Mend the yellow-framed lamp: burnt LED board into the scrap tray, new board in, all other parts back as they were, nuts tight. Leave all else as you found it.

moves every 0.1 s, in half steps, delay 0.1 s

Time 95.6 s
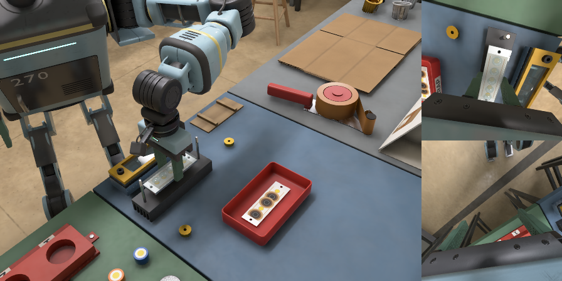C541 R369642412500600501591500541110e295598397 L467665414499600501425499567039e505603481

hold
L501502502
L502506503
L503510505
L502510503
L501510502
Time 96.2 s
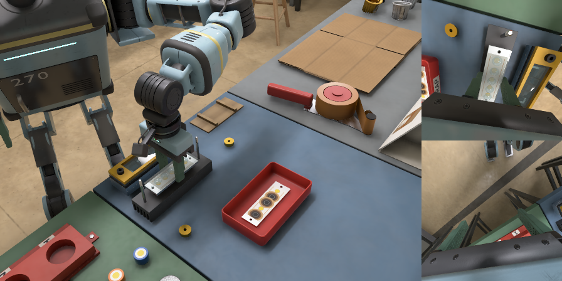C541 R369642412500600501591500541110e295598397 L468667415499600501425499567039e506604481

L500510500
L500510500
L500510500
L500510500
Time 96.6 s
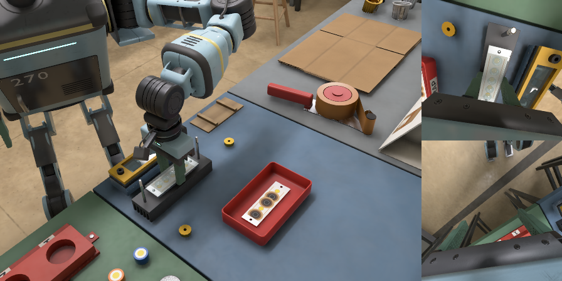C541 R369642412500600501591500541110e295598397 L468669415500600501425499567039e506605481

L500508500
L500504500
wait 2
L500502500
L500500500499498498513
hold
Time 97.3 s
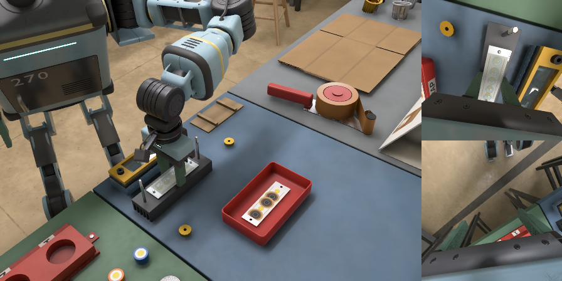C541 R369642412500600501591500541110e295598397 L468670415499600501425499567039e506606481

L500500500500500500500
hold
L500498500
L500488500
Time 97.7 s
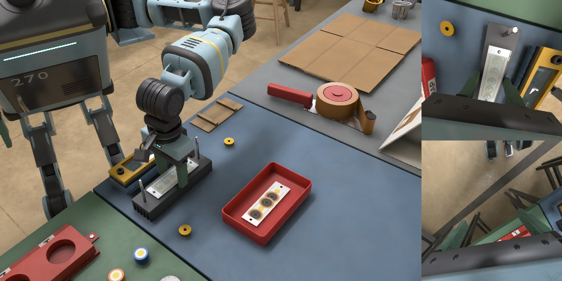C541 R369642412500600501591500541110e295598397 L468670415500600501425499566052e506606481

L498478501
L492466510
L481460522e502474511
L464468546e506472520
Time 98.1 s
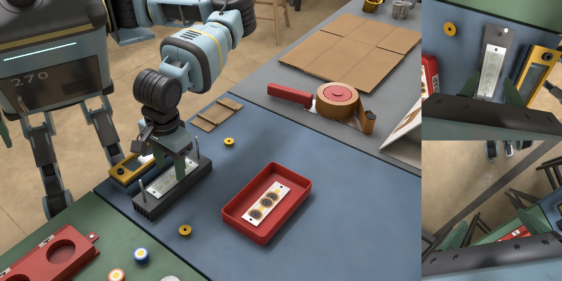C541 R369642412500600501591500541110e295598397 L467665416500600501425499566052e506604482

L449482564500500500526
L448492569
L453488559
L466496542
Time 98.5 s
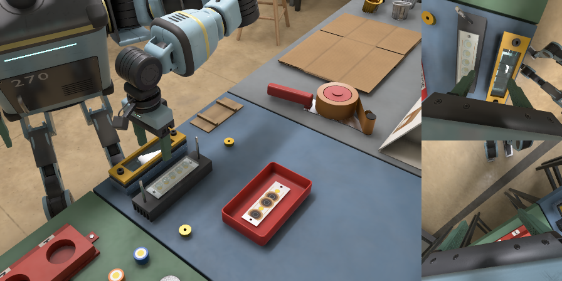C541 R369642412500600501591500541110e295598397 L456660430500600500425500566077e508600486

L479498526
hold
hold
L500500500
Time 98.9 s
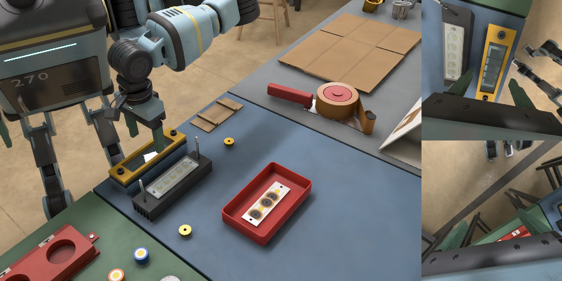C541 R369642412500600501591500541110e295598397 L452660435500600500425500566078e508599488

hold
L498502501500498500500
L499508498
L499518498
L499534498
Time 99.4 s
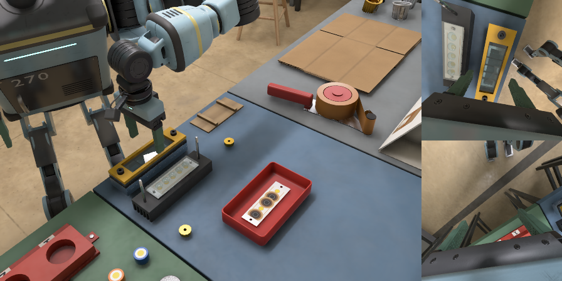C541 R369642412500600501591500541110e295598397 L452660435500600500424500566078e508599487

L499548498
L499554498e499518491
L500552500
L500538500
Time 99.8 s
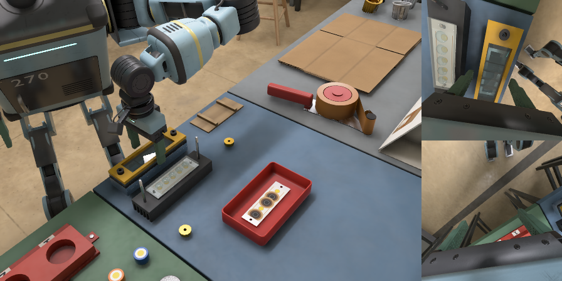C541 R369642412500600501591500541110e295598397 L452670434500600501425499566078e508604486

L500524500
L502510499
L500504500
hold
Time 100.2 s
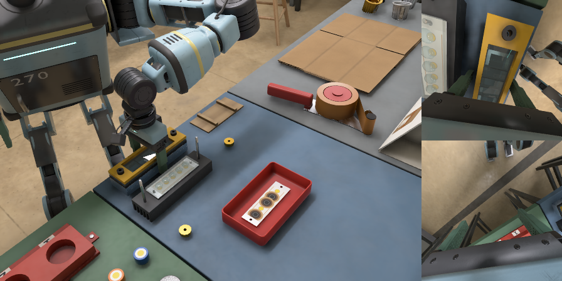C541 R369642412500600501591500541110e295598397 L452676434500600501425499566078e508606485

L500500500500500500472
hold
hold
hold
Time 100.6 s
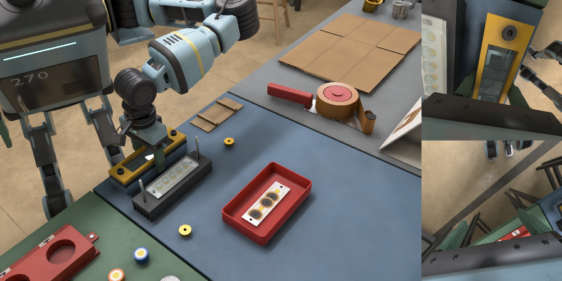C541 R369642412500600501591500541110e295598397 L452676434500600500425500566058e508606485

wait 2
L500498500500500500490
L500492500
L500482500
L500464500
L500450500
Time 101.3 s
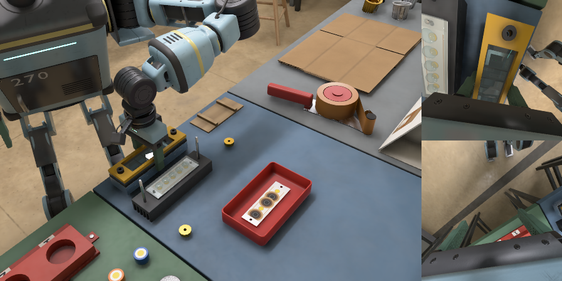C541 R369642412500600501591500541110e295598397 L452675434500600501425499566058e509606485

L498442501
L500442500
L502442496
L504444492e496470505
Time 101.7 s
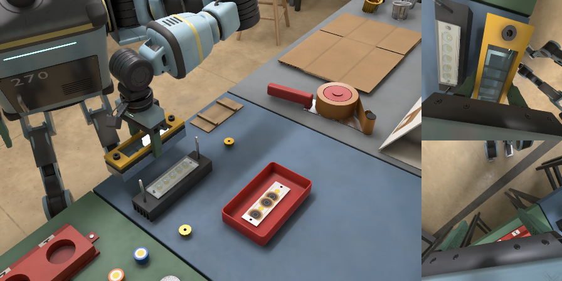C541 R369642412500600501591500541110e295598397 L452663434500600500425500566058e509601487

L510446486e495472503
L515450480e496480501
L523458473e494482499
L528464466
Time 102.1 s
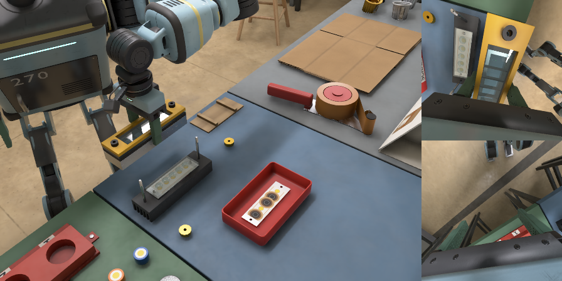C541 R369642412500600501591500541110e295598397 L454653432500600501425499566058e508596487

L531472464
L534476460
L532482459
L531486460
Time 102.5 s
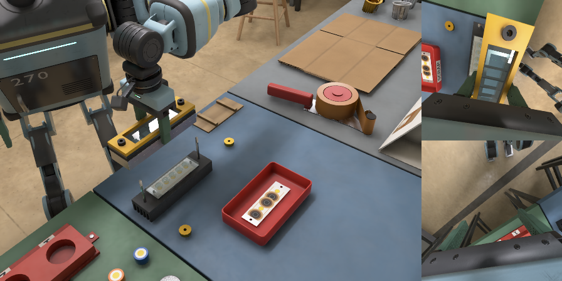C541 R369642412500600501591500541110e295598397 L460646424500600501425499566058e506594486

L528502466
L523520473
L513524484
L504516495
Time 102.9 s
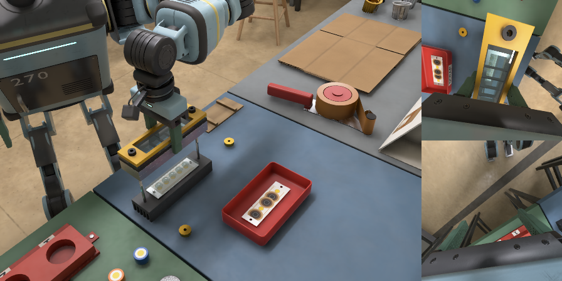C541 R369642412500600501591500541110e295598397 L467645416500600501425499566058e505595483

L500508500
hold
hold
hold
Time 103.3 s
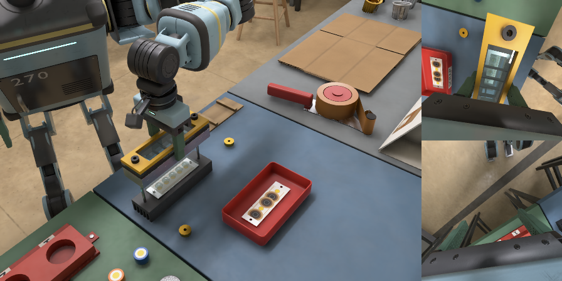C541 R369642412500600501591500541110e295598397 L468649415500600501425500566058e505597482

L498498501
L498502501
L500508500
L500510500
L500508500
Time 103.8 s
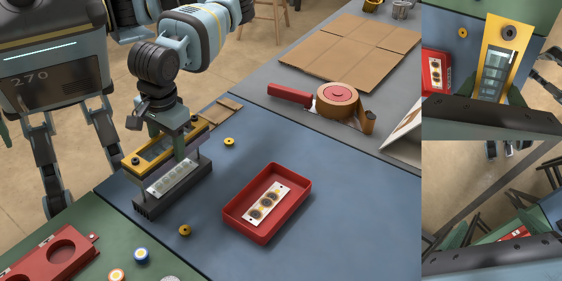C541 R369642412500600501591500541110e295598397 L468651415500600501425500566058e505597482

L500508500
L500508500
L500508500
L500508500
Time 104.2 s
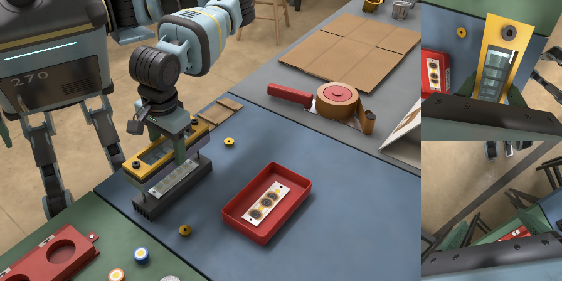C541 R369642412500600501591500541110e295598397 L468653415500600500425500566058e505598482

L500508500e500500500
L500508500e500500500
L498508501
L498510501
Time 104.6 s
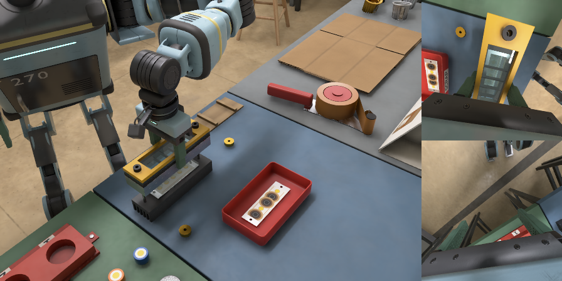C541 R369642412500600501591500541110e295598397 L468655415500600500425500566058e505599482

L500508500
L500508500
L500508500
L500508500
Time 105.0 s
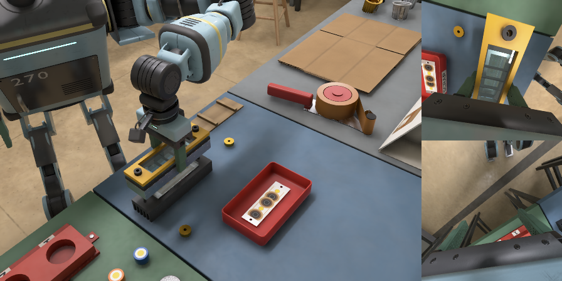C541 R369642412500600501591500541110e295598397 L468658415500600501425499566058e506600482

L500508500
L500508500
L498508501
L498508501
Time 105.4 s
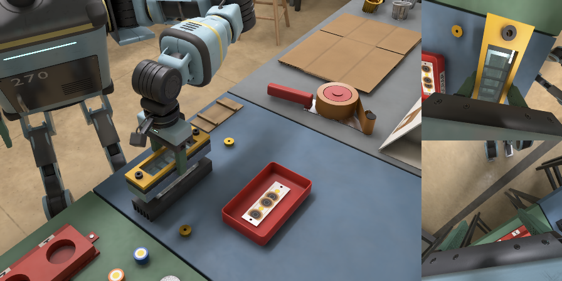C541 R369642412500600501591500541110e295598397 L468660415500600500425499566058e506601482

L500508500
L500508500
L500508500
L500510500
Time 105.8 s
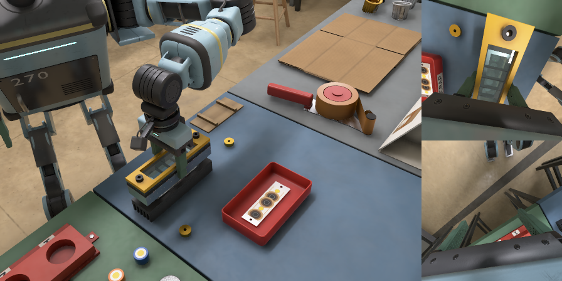C541 R369642412500600501591500541110e295598397 L468662415500600500425500566058e506603482

L500510500
L500508500
L500508500
L500508500
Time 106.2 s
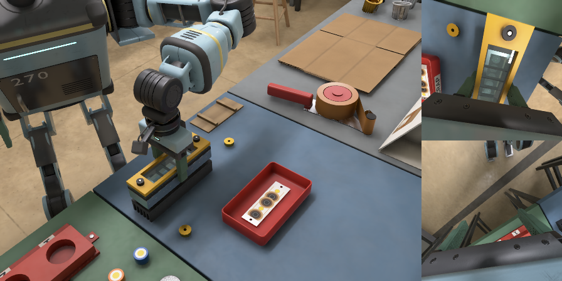C541 R369642412500600501591500541110e295598397 L468665415500600501425499566058e506604482

L498508501
L498508501e500496500
L501508502
L500498500
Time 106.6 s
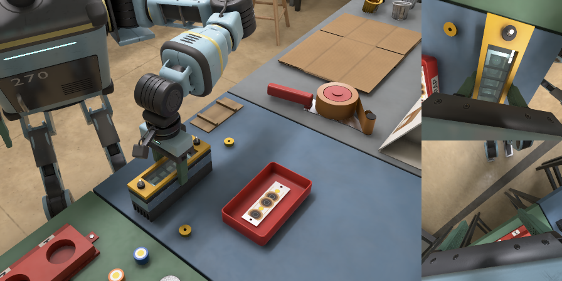C541 R369642412500600501591500541110e295598397 L468667415500600501425500566058e506604481

hold
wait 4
L500498500500500500520
L500500500
hold
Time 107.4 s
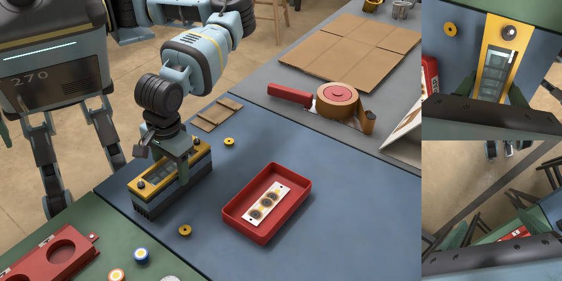C541 R369642412500600501591500541110e295598397 L468667415500600501425500566063e506604481

hold
hold
L500494500
L500482500
L500460500
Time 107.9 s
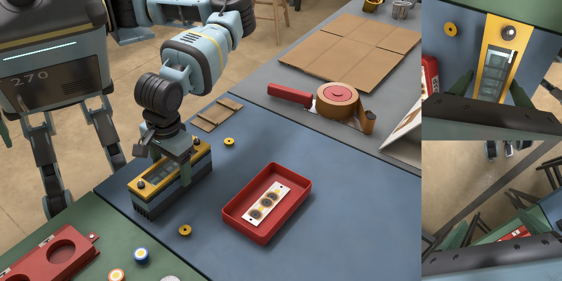C541 R369642412500600501591500541110e295598397 L468666415500600501425499566078e506604481

L500440500500498500500
L513444515500486500500
L533466538500470500467
L552486559500460500500
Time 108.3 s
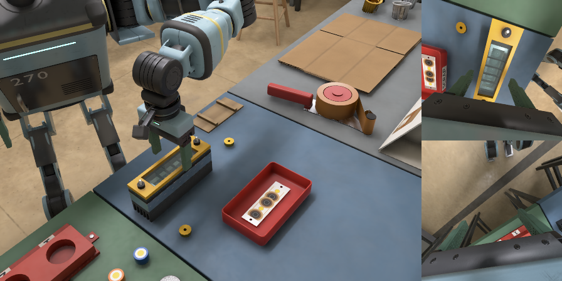C541 R369642412500600501591500541110e295598397 L469656416500600500422500562078e506600483

L560494571501456502500
L564496573501454502500
L565496574502452499500e529502589
L565498574502450499500
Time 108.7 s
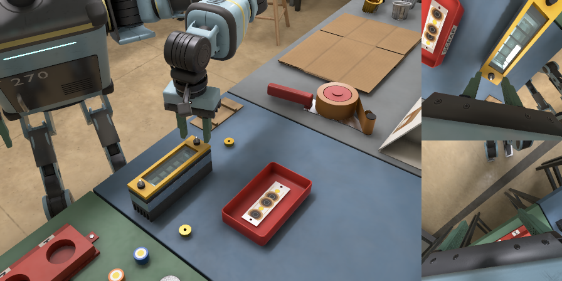C541 R369642412500600501591500541110e295598397 L483654432499600500404499529045e514600500

L563502571502448499500
L555518564502446499500
L546536553500446500500
L533556538500452500500
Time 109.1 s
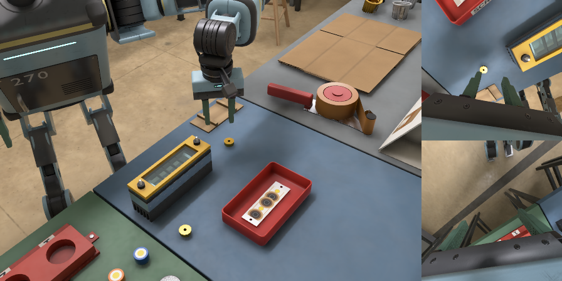C541 R369642412500600501591500541110e295598397 L496656447500600500401500488045e519603519

L519568521502458499500
L508560509502468499500
L504542502500478500500e498506501
L500522500500488500500
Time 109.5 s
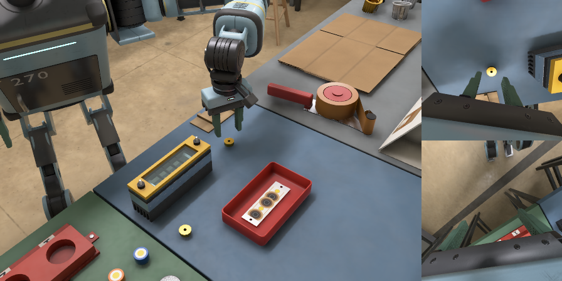C541 R369642412500600501591500541110e295598397 L500669452500600501408500460045e520609526

L500506500
L500502500
hold
hold
L501504497500496500500
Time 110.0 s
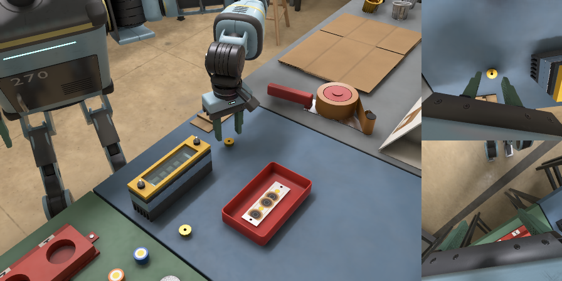C541 R369642412500600501591500541110e295598397 L500671452500600501410500457045e520609526

L501510497500488500500
L502518499500484500500
L500526500500488500500
L500526500500492500500
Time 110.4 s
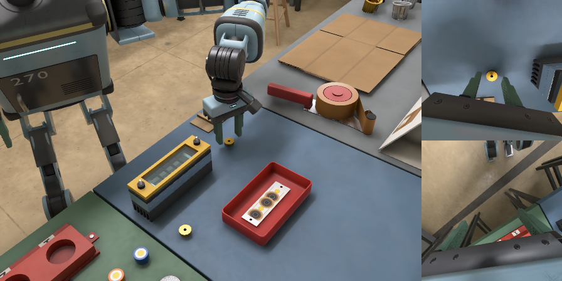C541 R369642412500600501591500541110e295598397 L500673451500600501413500451045e520610525

L500520500
L500512500
L500506500500500500475
hold
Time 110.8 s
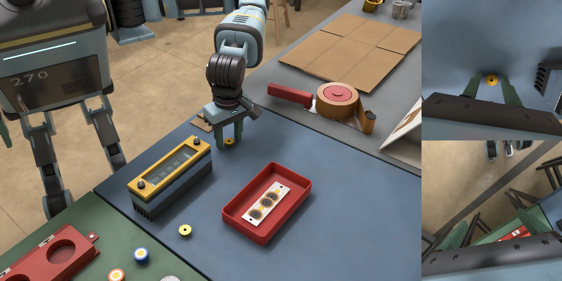C541 R369642412500600501591500541110e295598397 L500678451500600501415500448043e520611525

hold
hold
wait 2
L500500500500500500495
L500494500500498500500
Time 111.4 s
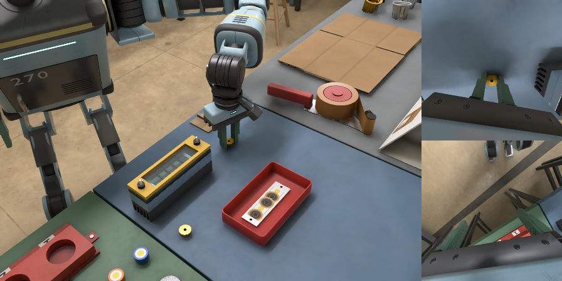C541 R369642412500600501591500541110e295598397 L500678451500600501415500448023e520611525

L500484500500494500500
L500464500500480500500
L500442500500464500500
L495426496500452500500
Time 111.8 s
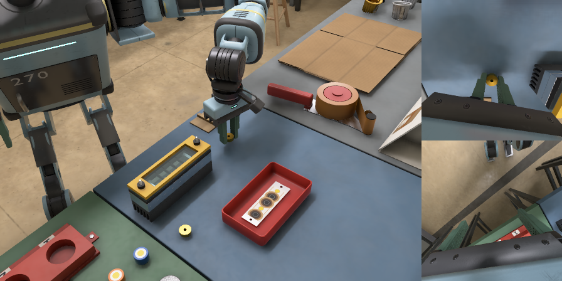C541 R369642412500600501591500541110e295598397 L500672451500600501421500438023e520610525

L489420488500444500500e495466486
L479426476500440500500
L468438464500436500500
L457450452502436499500
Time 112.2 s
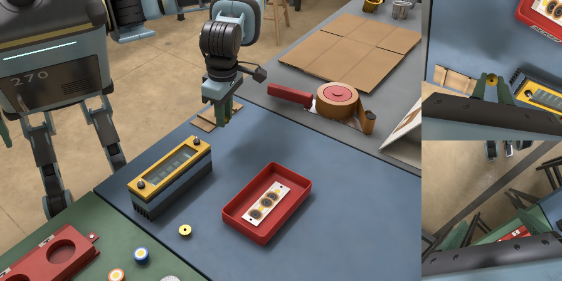C541 R369642412500600501591500541110e295598397 L497656447500600500455500411023e519604523

L449456443500436500500
L447460444500440500500
L452466448500446500500e480466441
L463474460500460500500
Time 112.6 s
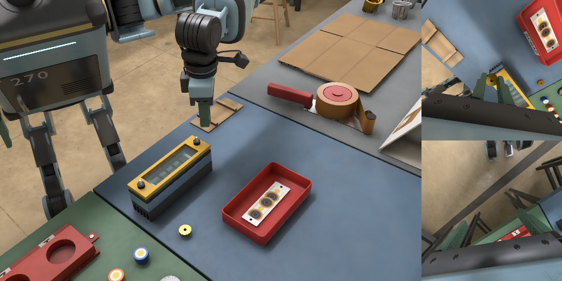C541 R369642412500600501591500541110e295598397 L486646436500600501500501400023e516597508

L479484476500474500500
L489494488498486501500
L498498497498494501500
L500500500
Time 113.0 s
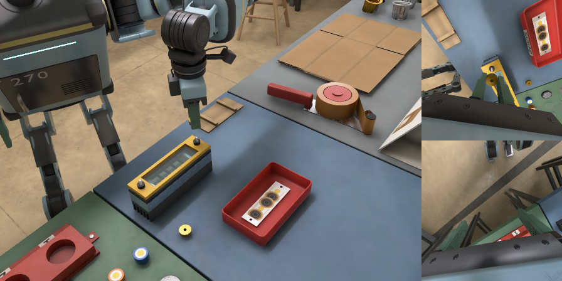C541 R369642412500600501591500541110e295598397 L482643431499600500518500402023e513593501

hold
hold
L500506500
L500516500
L501528502
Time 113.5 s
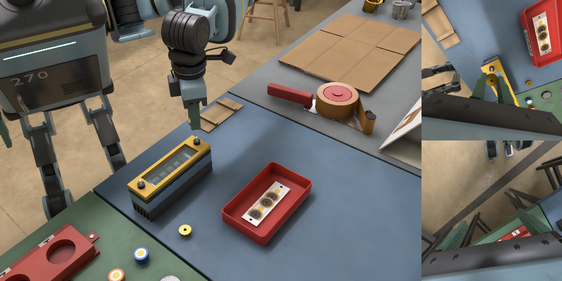C541 R369642412500600501591500541110e295598397 L482644431499600500518500402023e513593501

L503538501
L502536499
L500524500
L500514500
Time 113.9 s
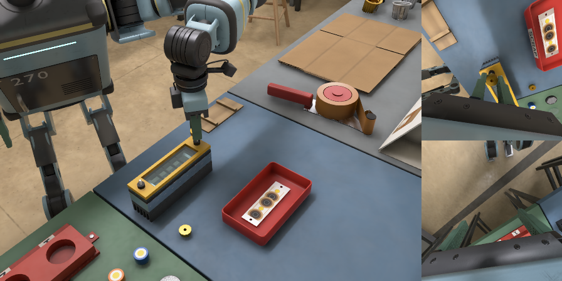C541 R369642412500600501591500541110e295598397 L482651431499600501518501402023e514597501

L500512500
L500512500
L500510500
L500506500
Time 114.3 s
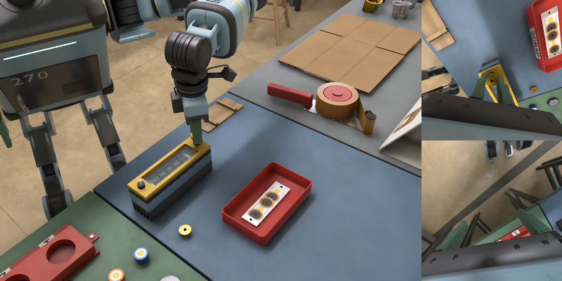C541 R369642412500600501591500541110e295598397 L482655431499600500518501402023e514598501

hold
hold
L500502500500522500500
L500502500500548500500e499498498
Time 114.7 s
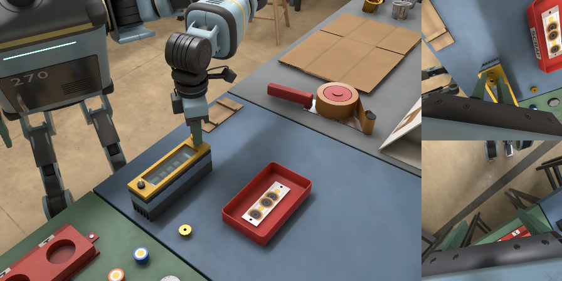C541 R369642412500600501591500541110e295598397 L482655431499600500518500402023e514598501

L500502500500576500500
L500502500500596500500
L500502500500604500500
L500502500500606500500e501502502
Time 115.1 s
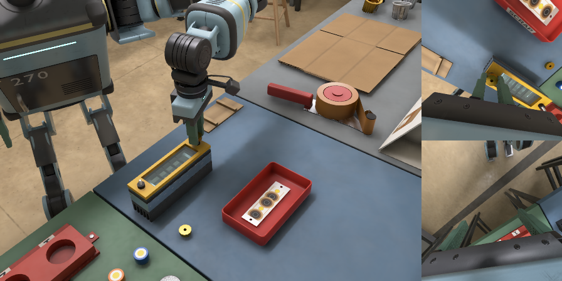C541 R369642412500600501591500541110e295598397 L482655431500600501456500410023e514599501

L500502500500608500500
L500502500500606500500
L500502500500606500500
L500502500500608500500e502504503
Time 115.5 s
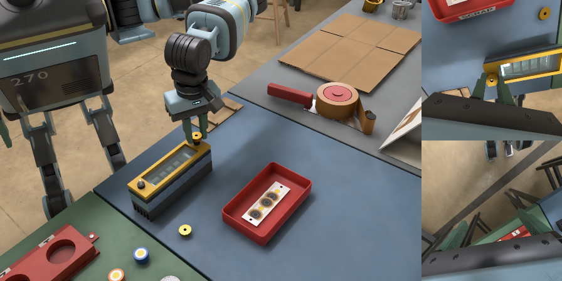C541 R369642412500600501591500541110e295598397 L482655431500600501404500470023e514600501

L501502502498608501500
L501502502500606500500
L501502502500606500500
L500502500500606500500e501502502
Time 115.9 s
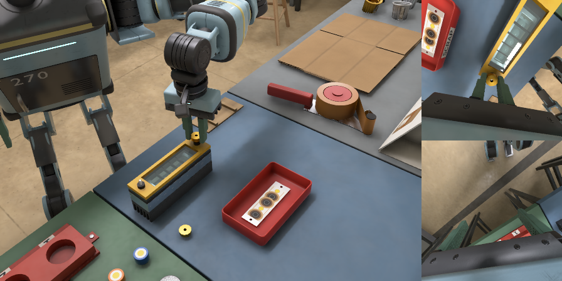C541 R369642412500600501591500541110e295598397 L482655431500600500409500540023e515602501

L500502500500606500500
L501502502500606500500
L501502502500606500500
L501502502500606500500e500502500
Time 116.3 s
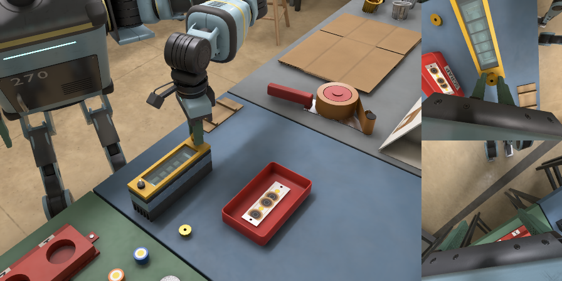C541 R369642412500600501591500541110e295598397 L482655431500600500476500597023e515603501

L501502502500608500500
L500502500500608500500
L500502500500606500500
L500502500500606500500e499502498
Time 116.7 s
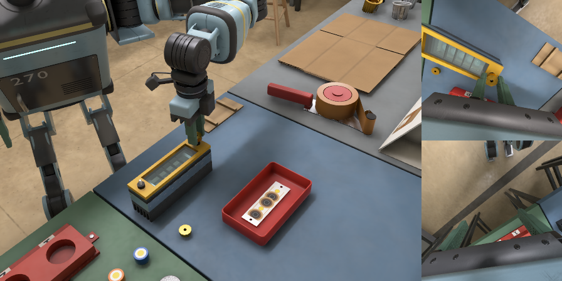C541 R369642412500600501591500541110e295598397 L482655431500600500546500589023e515604500

L501502502500606500500
L501502502500606500500
L500502500500606500500
L500502500500602500500e501504497
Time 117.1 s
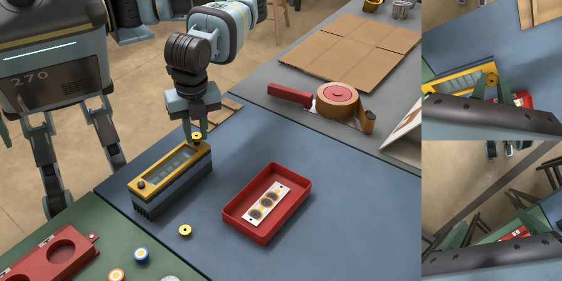C541 R369642412500600501591500541110e295598397 L482655431500600500598500519023e515606500

L500502500500574500500
L500502500500538500511
L500502500500494500500
L500502500500456500500
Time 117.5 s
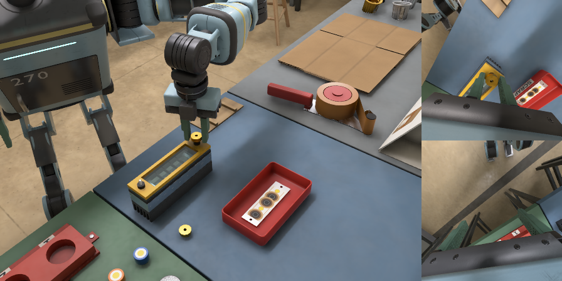C541 R369642412500600501591500541110e295598397 L482655431500600500597500475034e515606500

L500500500500424500500e500492500
L500498500500402500500
L500498500500392500500
Re500502500 L500502500500390500500e500494500
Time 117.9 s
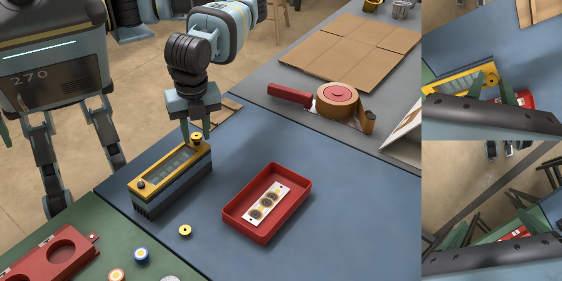C541 R369642412500600500591500541110e295598397 L482655431500600500597500526034e515605500

L500500500500392500500
L500498500500390500500
L500500500500390500500e498490501
L500502500500390500500
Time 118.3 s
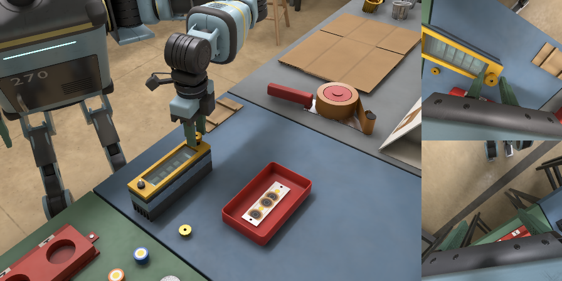C541 R369642412500600501591500541110e295598397 L482655431500600500546500589034e515605500

L500500500500390500500
L500498500500390500500
L500500500500390500500e499490503
L500500500500392500500
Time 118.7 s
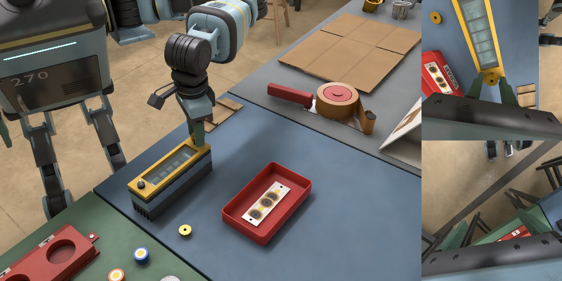C541 R369642412500600501591500541110e295598397 L482655431500600500464500593034e515604500

L500500500500392500500
L500500500500390500500
L500500500500390500500e498490501
L500500500500390500500
